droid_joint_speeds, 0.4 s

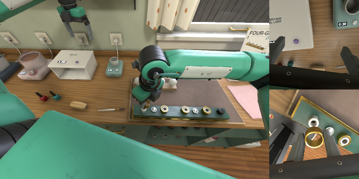R joints 93 10 -83 122 -84 95 54, 349 51 988, 1 0 -100, 86 -52 1, 35. L joints 128 66 -112 93 106 -102 26, 555 469 1118, 0 0 -100, 0 -100 0, 110. Torso joints 580. Base. Camera 126 27 1364, 58 20 -79, 32 -95 0

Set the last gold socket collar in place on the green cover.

[-0.03, -0.02, -0.04, -0.03, -0.06, -0.02, -0.01, 0.99, 0.00, 0.00, 0.00, 0.00, 0.00, 0.01, 0.00, 0.00, 0.003, 0.000, 0.000, 0.000]
